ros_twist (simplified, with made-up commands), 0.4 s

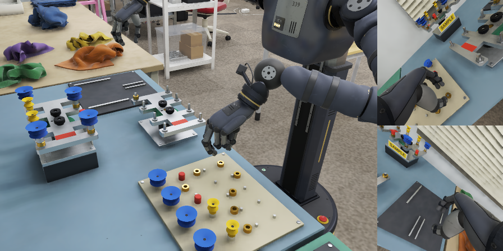R 536 -348 183, 0 0 -100, 100 0 0, 37, tips 15 21 124, 24 72 125, 6 73 125, -10 40 66, -21 39 59. L 514 224 56, 0 0 -100, -99 17 0, 27, tips 15 -26 124, 23 -67 125, 6 -68 125, -10 -40 66, -21 -39 60. Base. Camera 934 791 547, -42 -74 -52, -87 49 1

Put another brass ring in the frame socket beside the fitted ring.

right_twist: {linear: {x: 0.000, y: 0.000, z: 0.000}, angular: {x: 0.00, y: 0.00, z: 0.00}}
right_gripper: {position: 0.037}
right_thumb: {thumb_x: 0.000, thumb_y: 0.000, thumb_z: 0.000}
right_index: {index_x: 0.000, index_y: 0.000, index_z: 0.000}
right_middle: {middle_x: 0.000, middle_y: 0.000, middle_z: 0.000}
right_ring: {ring_x: 0.000, ring_y: 0.000, ring_z: 0.000}
right_little: {little_x: 0.000, little_y: 0.000, little_z: 0.000}
left_twist: {linear: {x: -0.002, y: 0.010, z: -0.031}, angular: {x: 0.00, y: 0.01, z: 0.01}}
left_gripper: {position: 0.027}
left_thumb: {thumb_x: 0.000, thumb_y: 0.000, thumb_z: 0.000}
left_index: {index_x: 0.000, index_y: 0.000, index_z: 0.000}
left_middle: {middle_x: 0.000, middle_y: 0.000, middle_z: 0.000}
left_ring: {ring_x: 0.000, ring_y: 0.000, ring_z: 0.000}
left_little: {little_x: 0.000, little_y: 0.000, little_z: 0.000}
cmd_vel: {linear: {x: 0.000, y: 0.000}, angular: {z: 0.000}}
